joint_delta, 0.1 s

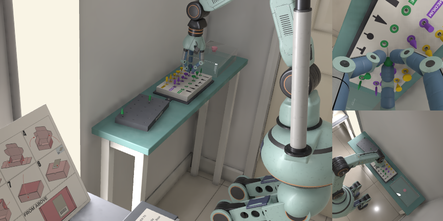R joints 5 8 110 2 51 -8, 412 -36 105, 0 1 -100, 100 3 0, 8, tips 0 -11 147, 11 6 147, -11 7 147. Torso joints 157. Base. Camera -288 1576 872, 39 -78 -49, -87 -48 9

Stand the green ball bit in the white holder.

R512514512501470495492t500503498i494497497m506497497
